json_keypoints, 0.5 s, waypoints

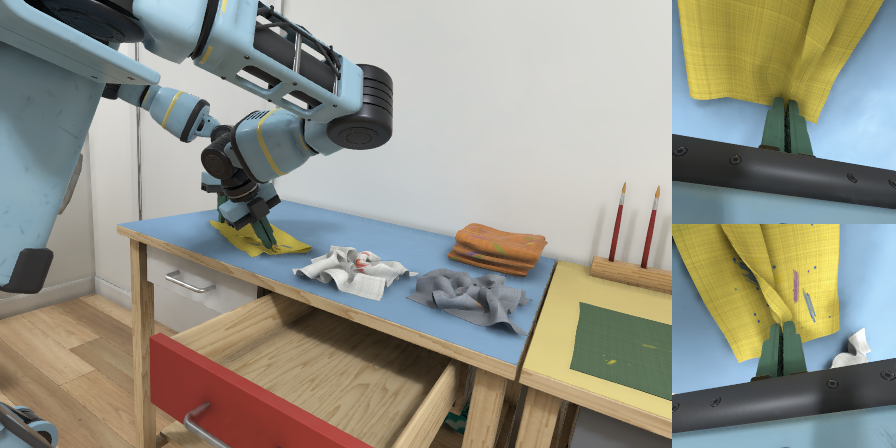R 467 -132 805, 46 -18 -87, 81 -32 50, 2. L 568 105 796, 0 0 -100, -93 37 0, 3. Base. Camera -199 -667 1058, 85 47 -23, 50 -86 9
{"right": {"points": [411.3, -109.8, 908.8, 457.8, -128.0, 799.2, 475.8, -135.1, 810.3]}, "left": {"points": [568.3, 104.8, 916.2, 557.6, 109.2, 796.2, 578.8, 100.8, 796.2]}, "base": [0.0, 0.0, 0.000]}

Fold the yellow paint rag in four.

{"right": {"points": [414.4, -111.3, 909.2, 454.9, -127.3, 795.9, 485.0, -139.1, 814.5]}, "left": {"points": [568.4, 105.0, 914.6, 555.1, 110.4, 794.6, 581.9, 99.8, 794.6]}, "base": [0.1, -0.1, 0.000]}
